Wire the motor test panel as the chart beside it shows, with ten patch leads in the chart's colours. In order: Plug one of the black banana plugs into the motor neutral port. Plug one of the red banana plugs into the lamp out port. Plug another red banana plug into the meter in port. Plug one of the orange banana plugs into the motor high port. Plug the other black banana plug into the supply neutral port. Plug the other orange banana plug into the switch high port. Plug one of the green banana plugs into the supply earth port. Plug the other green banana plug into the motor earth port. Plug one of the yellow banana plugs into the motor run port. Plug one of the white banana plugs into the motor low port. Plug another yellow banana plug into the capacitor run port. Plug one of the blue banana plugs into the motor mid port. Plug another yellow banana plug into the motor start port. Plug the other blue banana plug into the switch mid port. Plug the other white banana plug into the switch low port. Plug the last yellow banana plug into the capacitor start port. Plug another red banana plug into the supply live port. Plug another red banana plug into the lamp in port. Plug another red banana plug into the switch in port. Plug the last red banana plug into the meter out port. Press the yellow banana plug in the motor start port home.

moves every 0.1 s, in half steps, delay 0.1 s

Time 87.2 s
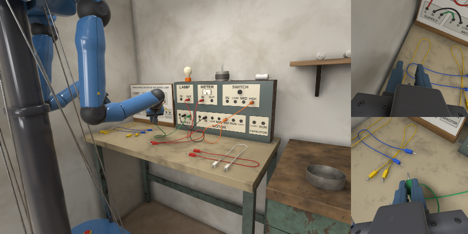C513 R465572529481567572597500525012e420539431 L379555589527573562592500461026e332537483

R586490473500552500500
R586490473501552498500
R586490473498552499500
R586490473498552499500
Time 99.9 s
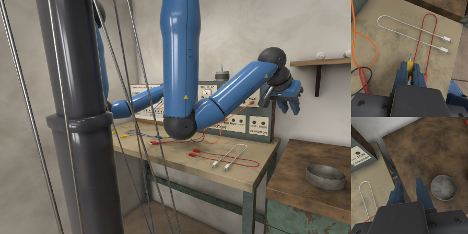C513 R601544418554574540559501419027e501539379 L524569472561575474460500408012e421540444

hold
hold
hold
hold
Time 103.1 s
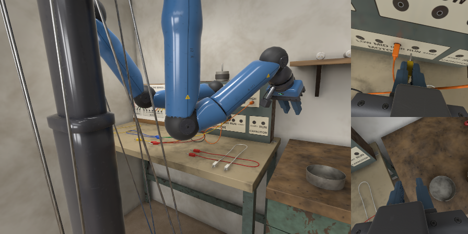C513 R602544418554574540559501419027e502539378 L568570503540574554581500441012e467528454

L503508505
hold
hold
hold
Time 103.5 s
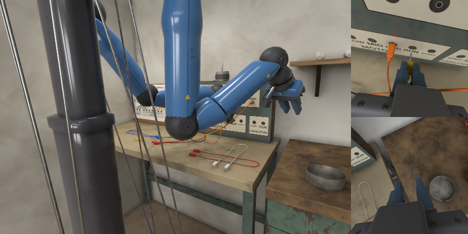C513 R602544418554574540559501419027e502539378 L570573504540574554580500440012e468527454

L506500506
L512500514
L515500519
L513500519
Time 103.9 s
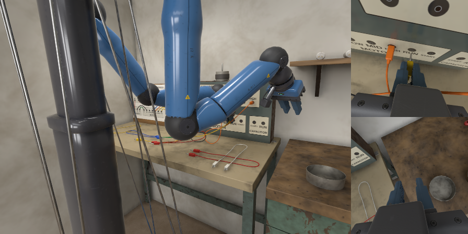C513 R602544418554574540559501419027e502539378 L571573505540574554580500440012e470526455

L514500517
L512500516
L515500519
L516500522500500500500
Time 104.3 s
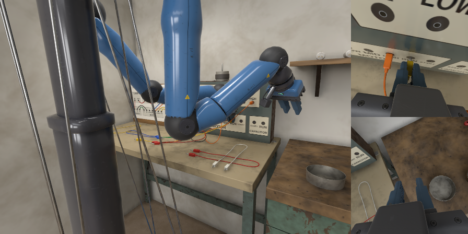C513 R602544418554574540559501419027e502539378 L574573509540574554580500440012e473524457

L519500527
L522500530
L519500525
L516500522
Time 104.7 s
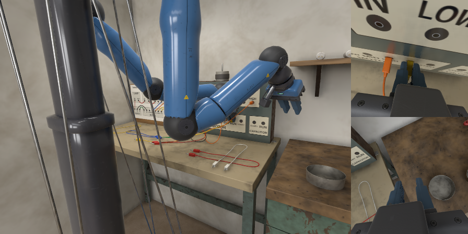C513 R601544417554574540559501419027e502539378 L575573510539576553580501440012e476521459

L508500513
L501500503
L500500500
hold
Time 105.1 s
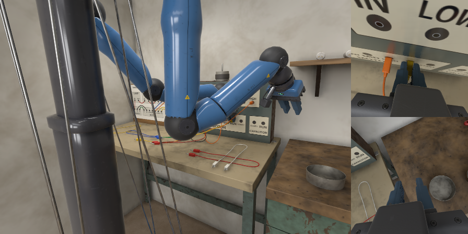C513 R602544418554574540559501419027e502540378 L575573510539575553580500440012e475523458

hold
hold
L501500503500500500515
L501500503
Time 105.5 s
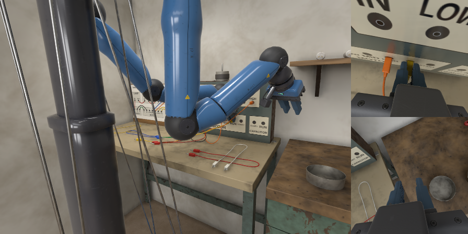C513 R602544418554574540559501419027e502540378 L575573510540575553580500440012e475523458

hold
hold
L499498497
L494492492
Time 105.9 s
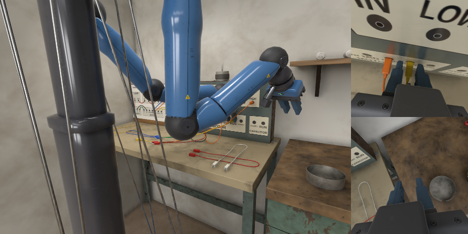C513 R602544418554574540559501419027e502540378 L575573510540575553580500440027e475523458

L488482486
L479468472
L468458456
L457458436501508498500
